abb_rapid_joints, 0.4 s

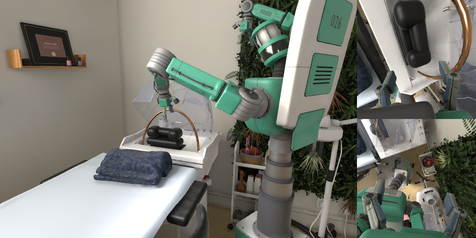R joints 168 8 30 59 -15 -113 23, 408 -242 785, 0 0 -100, 0 -100 0, 116. L joints 125 38 47 92 -51 -51 63, 596 227 357, 18 -31 -93, 47 -81 36, 92. Torso joints 237. Base. Camera -500 1003 637, 77 -60 -22, -61 -79 0
T_ROB_R: MoveAbsJ [168.2,8.1,30.1,59.4,-15.0,-113.4,22.5], vmax, fine, tool0;
T_ROB_R: g_MoveTo 116.0;
T_ROB_L: MoveAbsJ [125.0,37.8,46.6,91.5,-51.4,-51.2,63.4], vmax, fine, tool0;
T_ROB_L: g_MoveTo 91.7;
Set_torso [237.0];
Set_base [0.0,0.0,0.0];

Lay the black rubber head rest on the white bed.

T_ROB_R: MoveAbsJ [168.3,8.0,30.2,59.5,-14.9,-113.4,22.6], vmax, fine, tool0;
T_ROB_L: MoveAbsJ [122.3,36.2,46.5,91.2,-53.3,-49.1,64.8], vmax, fine, tool0;
Set_base [0.0,-0.1,0.0];
